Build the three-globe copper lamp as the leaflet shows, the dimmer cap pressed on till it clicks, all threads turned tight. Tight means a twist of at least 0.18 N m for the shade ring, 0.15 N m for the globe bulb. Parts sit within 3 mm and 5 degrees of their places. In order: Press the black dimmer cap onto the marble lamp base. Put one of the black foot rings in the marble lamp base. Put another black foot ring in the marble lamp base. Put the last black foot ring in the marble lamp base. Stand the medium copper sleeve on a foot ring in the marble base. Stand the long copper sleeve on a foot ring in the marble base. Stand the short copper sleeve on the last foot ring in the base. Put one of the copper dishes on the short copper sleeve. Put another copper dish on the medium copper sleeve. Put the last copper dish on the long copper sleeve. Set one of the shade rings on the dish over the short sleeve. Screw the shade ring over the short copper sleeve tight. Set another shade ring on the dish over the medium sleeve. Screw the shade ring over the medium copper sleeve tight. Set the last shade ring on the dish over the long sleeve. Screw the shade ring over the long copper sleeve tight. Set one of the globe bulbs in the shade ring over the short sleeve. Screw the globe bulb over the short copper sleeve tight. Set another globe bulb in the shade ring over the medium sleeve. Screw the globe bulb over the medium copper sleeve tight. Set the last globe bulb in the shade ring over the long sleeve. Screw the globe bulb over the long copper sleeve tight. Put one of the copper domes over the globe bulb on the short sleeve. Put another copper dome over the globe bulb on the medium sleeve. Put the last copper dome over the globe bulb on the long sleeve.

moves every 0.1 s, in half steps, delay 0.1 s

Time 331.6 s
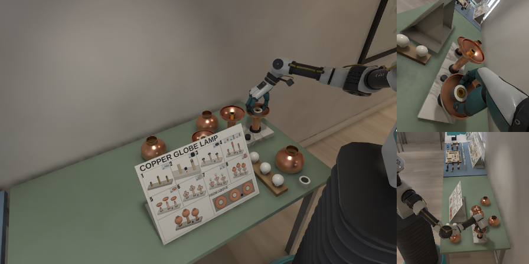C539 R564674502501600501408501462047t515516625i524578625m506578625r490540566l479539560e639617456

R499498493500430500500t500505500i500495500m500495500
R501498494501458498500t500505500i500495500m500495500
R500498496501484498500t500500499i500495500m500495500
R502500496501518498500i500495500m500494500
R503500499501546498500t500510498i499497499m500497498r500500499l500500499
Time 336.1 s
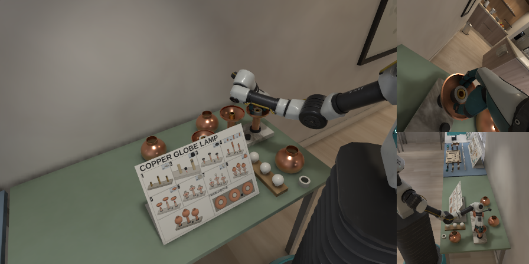C539 R564675502500600500590500544048t515514624i524578625m506577625r490541561l478539556e598632433

R503492499500492500500t500501500r500499503l500500502
R501484498500472500500r500500502
R501476498500444500500r500500501
R501470498500414500500
R501466498502400501500
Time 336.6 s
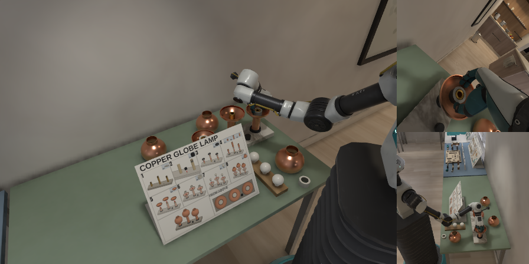C539 R564672502500600500576500565047t515516624i524578625m507578625r490540566l478539559e603635433

R502468496502410501500
R500472496500438500500t500496500i500504500m500505500
R498478495499468502500
R497480485499484502500
R495482463500482500500
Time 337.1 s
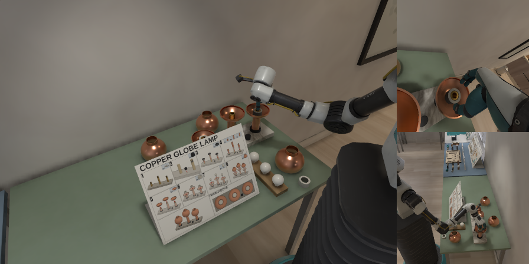C539 R564666502500600500530500595054t515512624i524581625m507582625r490540566l478539559e621639434

R496482435500472500500
R501484401500456500500
R508490375500446500500
R517500362500438500500
R528514358498438499500
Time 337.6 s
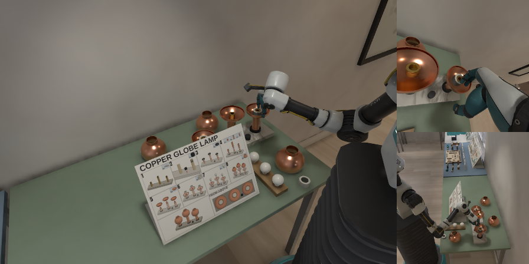C539 R564663481500600501498499600055t515512624i524582625m507583625r490540566l478539559e632644427

R538528361498436499500
R546538368497436501500
R552548369497434501500
R557552376497432501500
R558558383500426500500
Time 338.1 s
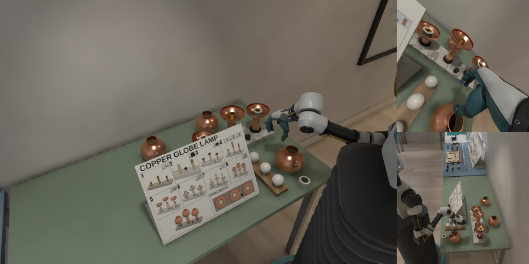C539 R575672449500600500446500584055t515512624i524582625m507583625r490540566l478539559e657649403

R558558395500420500500
R554556411498416499500
R550552427497414501500
R544548444497414501500
R537542456497416501500
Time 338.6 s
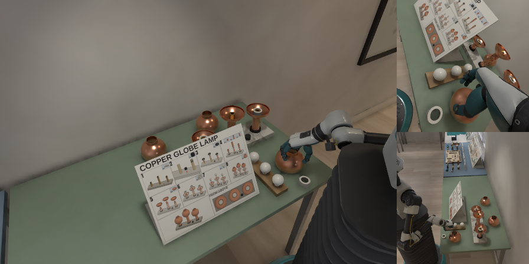C539 R589685426500600501405500530055t515512624i524582625m507583625r490540566l478539559e686635394

R534538466498416499500
R529536475498416499500
R527532483498416499500
R524528488498418499500
R522524493498424499500
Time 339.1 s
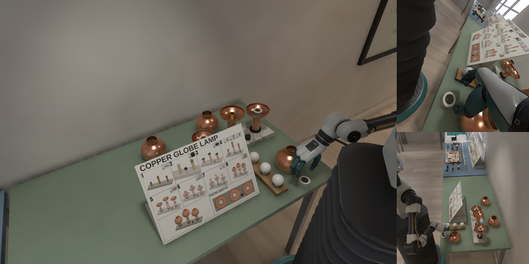C539 R597694420500600501408500461055t515512624i524582625m507583625r490540566l478539559e693618420

R516520500498434499500
R511514501498450499500
R505512503500468500500
R502516501
R500518500
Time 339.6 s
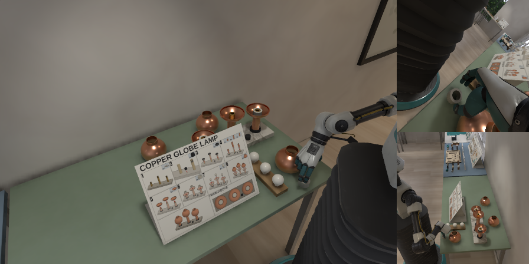C539 R601698419499600501433500425055t515512624i524582625m507583625r490540566l478539559e686614434

R496510498498500499500
hold
hold
hold
hold
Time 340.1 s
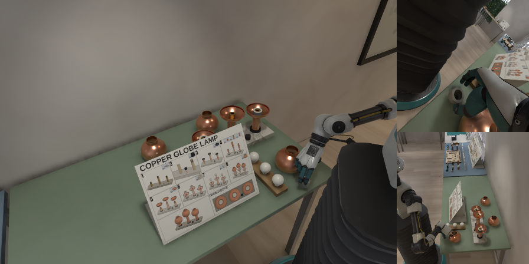C539 R601700419500600500434500425055t515512624i524582625m507583625r490540566l478539559e686617431

hold
R493500501
hold
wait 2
R494510499
R494520499501500498500
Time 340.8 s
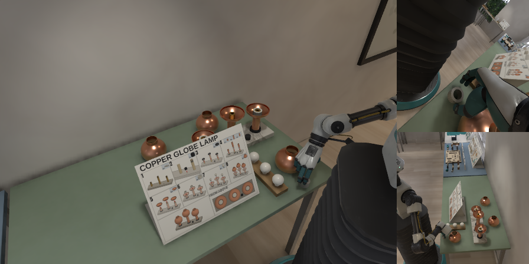C539 R600700420500600500434500425055t515512624i524582625m507583625r490540566l478539559e685618431

R495528497
R497526496t500506500i500495500m500495500
R497518496
R496508498i500495500m500495500
Rt500504500i500495500m500495500
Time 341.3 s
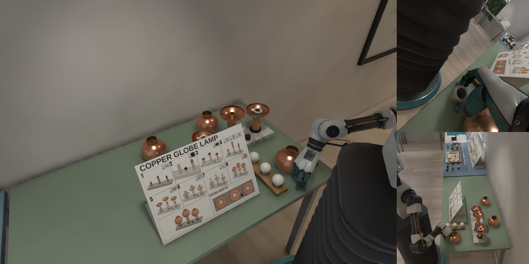C539 R600706419501600500434500425047t515516624i524578625m507579625r490540566l478539559e684626423

R498500499m500495500
Rt500503500i500496500m500495500
Rt500503500i500496500m500495500
Rt500499500i500496500m499500500
Rt501505499i499499500m500498499r500500499
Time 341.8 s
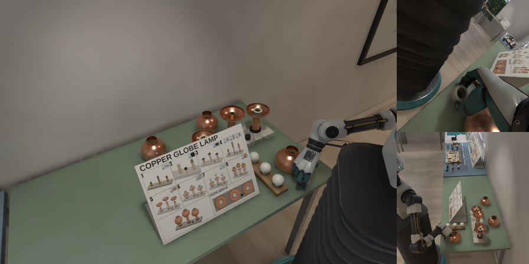C539 R600707419500600500434500425038t515519624i524572625m507572626r490540566l478539559e684626423

Rt501513498i499497499m500495498r500500497l501500498
Rt501516497i499496499m500494498
Rt501511498r500500497l501501497
R496492498t501511498i499494499m500493498r500500497
R496480498t501512498r500500497l501500498
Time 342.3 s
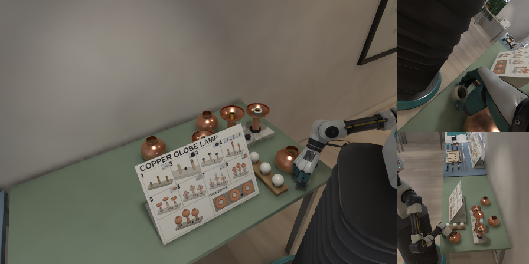C539 R600707419501600500434500425036t515521624i524572625m506572625r490540563l479540556e684626423

R491462500500498500500r500500497l500500498
R481446501500494500500i500493499r500500497l500500498
R459428505500486500500t500513498l500500498
R433414512500476500500r500501497l500501498
R414404525500470500500t501514497l500501498
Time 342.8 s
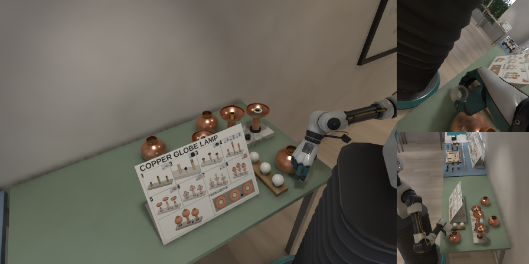C539 R595695420500600500439500421036t515521624i524572625m506572625r490540559l479540553e682620432

R411402539500470500500m500493498
R415404557500478500500t501515497r499501499l500501499
R422408574499488497500i498493499m499492498
R428416588499498497500t502516497r500502499
R427422595500506500500i499492499
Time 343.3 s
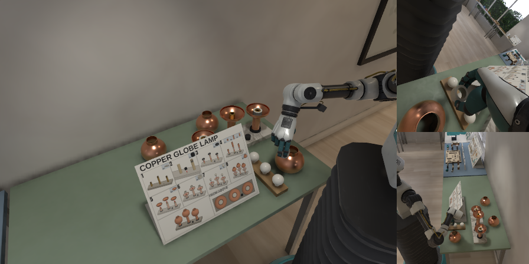C539 R575672433501600500454501411036t515521624i524572625m506572625r490542556l478542551e663619448

R423428597500512500500i499492498
R417432596500516500500
R413438594500518500500
R412444593502518501500
R409448594502520501500
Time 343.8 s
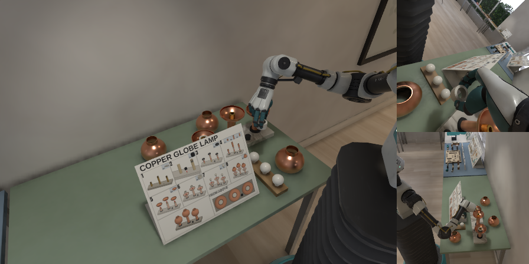C539 R555656458501600499444500417035t515521624i524572625m505572625r490543556l478542551e642621453

R406456595503520499500
R409468590503520499500
R421486576503516499500
R440506557503512499500
R461526538504508500500t500516497
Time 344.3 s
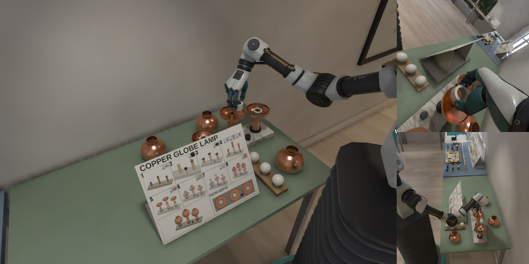C539 R534648480501600499432500426035t515521624i524572625m505572625r490543556l478542551e608620450

R480538521504506502500
R494540508
R499528502
hold
hold
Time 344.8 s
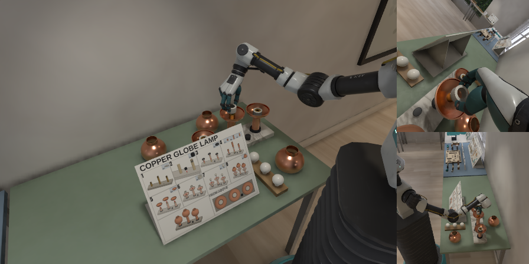C539 R530656484500600500430500429035t514521624i524572625m505572625r490543556l478542551e599618448

hold
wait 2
R505496496
R507494495
hold
hold
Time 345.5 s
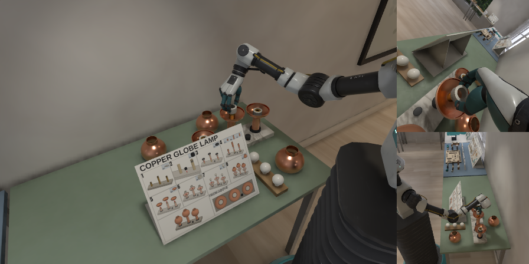C539 R530656484500600500430500429035t514521624i524572625m505572625r490543556l478542551e600618448

hold
R502504496t502519495i499491498m501491497
R502514496500498500500t502521494i499490498m500490497
R503520495500494500500t502523494i499488498m500488497
R502520496500492500500i499488497
R502518496500490500500
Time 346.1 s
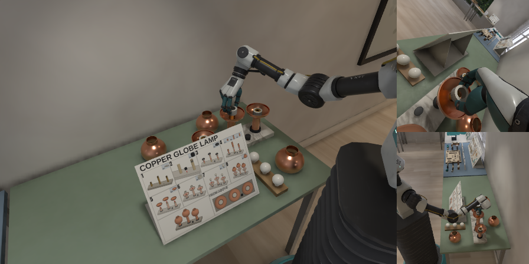C539 R531659484500600500431500428035t514522624i524572625m506572625r490543556l478542551e600619447

R502518496500490500500
R502516496500490500500
R502512496502492501500
R502506496
hold
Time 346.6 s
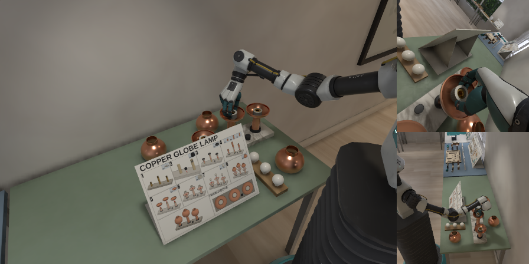C539 R531664484500600500437500422034t514521624i525570625m506571625r490543556l478542551e597618446

hold
R502502496501524498500
R502502496501550498500
R502502496500578500500
R502502496500594500500
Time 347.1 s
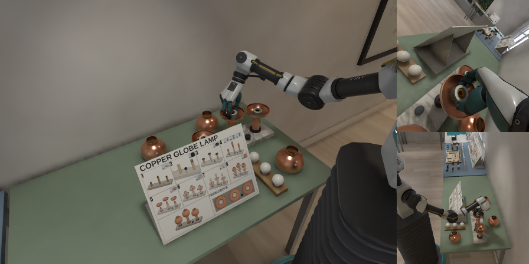C539 R531664484501600501427501432034t514521624i525570625m506571625r490543556l478542551e601621446

R502502496500604500500
R502502496500606500500t503524494
R502502496500608500500
R500504496502614501500
R500502496502618501500
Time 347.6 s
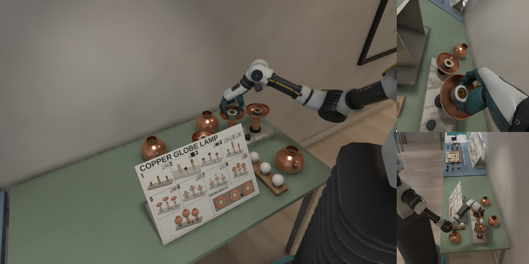C539 R531664484501600500400501509034t514521624i525570625m506571625r490543556l478542551e619634441

R500502496502620501500
R502502496500622500500
R502502496501626498500t505524494i497489498
R501504498501630498500
R500504496501632498500
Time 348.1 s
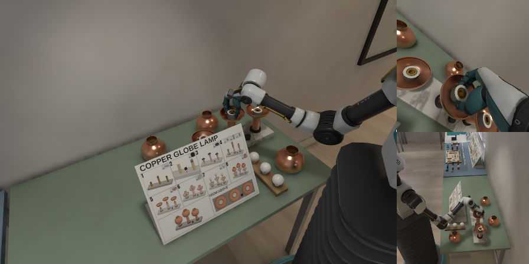C539 R531664484500600500455500589034t514521624i525571625m506571625r490543556l478542551e607642422

R500502496501632498500
R500502496501628498500
R500502496501620498500
R500502496501610498500
R500502496501592498500
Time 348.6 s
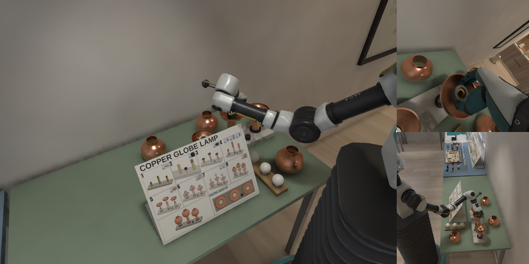C539 R531664484500600500556500583034t515521624i524571625m505571625r490543556l478542551e582630417

R502502496500566500500t501515497i499492499m500492498
R502502496500534500500t500503500i500498500m500498500
R502502496500504500500t500498500i500501500m500501500
R502500496500474500500t501497500i500504500m500503500
R502498496500448500500t501495500i500506500m500506500r500499501l500500501
